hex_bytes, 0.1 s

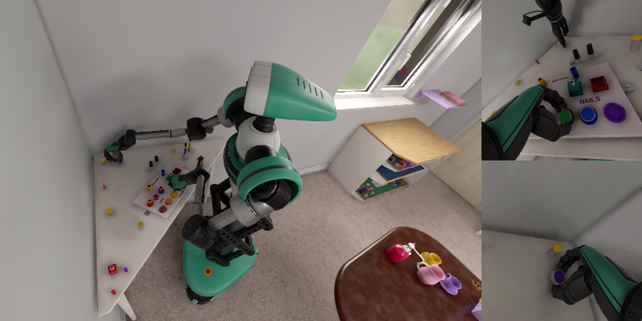R -483 1001 844, 0 100 0, -98 0 18, 35, tips 15 21 124, 24 73 125, 7 71 125, -9 40 66, -22 39 59. L -109 985 715, -1 98 17, 100 1 -1, 29, tips 14 -25 125, 24 -70 126, 6 -70 125, -10 -40 64, -22 -39 58. Base. Camera 1019, 16 70 70, 97 -23 0

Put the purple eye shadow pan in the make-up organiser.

800800800800800800B368018168008007E18008007ED8018008008008008008008097EE794800800800A088068388007FF7CE8008007CF80180180180E800800800800800800
